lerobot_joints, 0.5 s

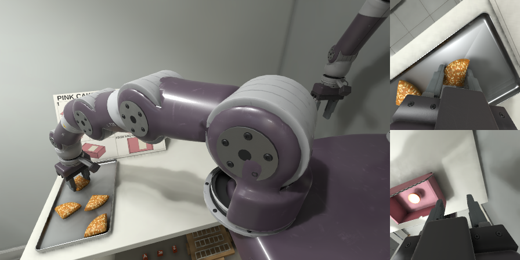R joints 21 20 37 91 0 31 -10, 414 -322 1067, 0 0 -100, -19 -98 0, 50. L joints 43 93 4 31 0 40 3, 497 595 880, 15 15 -98, 71 -70 0, 44. Torso joints 877. Base. Camera -102 312 1418, 82 -22 -53, -26 -97 -1
{"right_j1.pos": 20.9, "right_j2.pos": 20.4, "right_j3.pos": 37.1, "right_j4.pos": 91.3, "right_j5.pos": 0.4, "right_j6.pos": 31.3, "right_j7.pos": -10.2, "right_grip.pos": 53, "left_j1.pos": 42.9, "left_j2.pos": 93.1, "left_j3.pos": 3.9, "left_j4.pos": 30.8, "left_j5.pos": -0.3, "left_j6.pos": 39.8, "left_j7.pos": 2.6, "left_grip.pos": 47, "t1.pos": 877.1, "forward.pos": 0.0, "left.pos": 0.0, "turn_left.pos": 0.0}

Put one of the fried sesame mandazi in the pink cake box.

{"right_j1.pos": 21.0, "right_j2.pos": 20.4, "right_j3.pos": 37.1, "right_j4.pos": 91.3, "right_j5.pos": 0.4, "right_j6.pos": 31.3, "right_j7.pos": -10.2, "right_grip.pos": 53, "left_j1.pos": 42.9, "left_j2.pos": 77.6, "left_j3.pos": 9.7, "left_j4.pos": 42.2, "left_j5.pos": -0.3, "left_j6.pos": 38.1, "left_j7.pos": 2.5, "left_grip.pos": 46, "t1.pos": 877.1, "forward.pos": 0.0, "left.pos": 0.0, "turn_left.pos": 0.0}
